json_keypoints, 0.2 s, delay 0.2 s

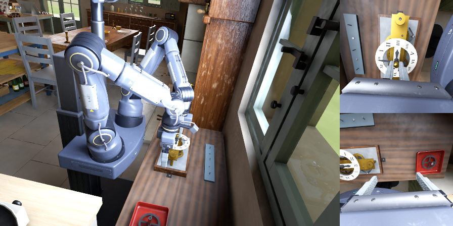R 341 -201 198, 0 0 -100, 3 -100 0, 110. L 360 28 137, 0 0 -100, -100 0 0, 14. Base. Camera 404 -833 750, -10 86 -50, 98 18 12
{"right": {"points": [340.9, -201.3, 318.3, 339.0, -136.5, 198.2, 342.7, -266.5, 198.4]}, "left": {"points": [359.9, 28.0, 257.1, 342.9, 28.1, 137.2, 376.7, 28.2, 137.1]}, "base": [0.0, 0.0, 0.000]}

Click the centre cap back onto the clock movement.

{"left": {"points": [359.6, 28.3, 251.7, 349.6, 28.3, 131.7, 369.6, 28.4, 131.7]}, "base": [0.1, -0.1, 0.000]}
